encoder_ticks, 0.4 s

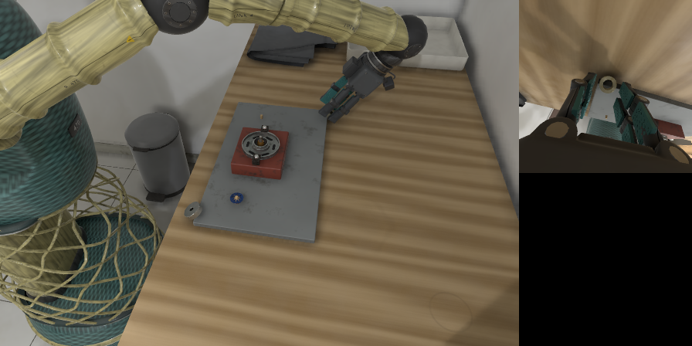R joints 120 -13 16 53 9 -96 28, 820 92 36, -55 8 -83, -15 -99 0, 42. Torso joints 468. Camera 678 -658 601, -4 68 -74, 100 3 -3
3413,1899,2226,2651,2148,951,2366,42,468

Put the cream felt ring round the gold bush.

3415,1899,2226,2656,2148,954,2366,23,468
